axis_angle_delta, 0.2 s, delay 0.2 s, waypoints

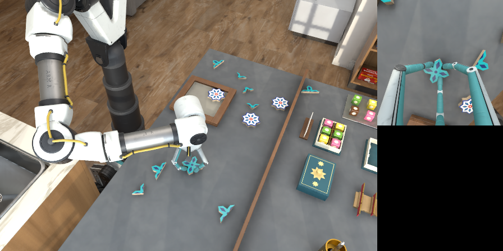R 454 -213 14, 0 0 -100, -100 6 0, 34, tips 0 -27 200, 12 7 200, -25 14 200. Base. Camera 726 -734 967, -29 56 -78, 89 47 0

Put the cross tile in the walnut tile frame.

position: -0.1 0.0 0.0; gripper: 2.8; thumb: 0.0 0.0 0.0; index: -0.7 -0.4 0.0; middle: 0.0 -0.1 0.0
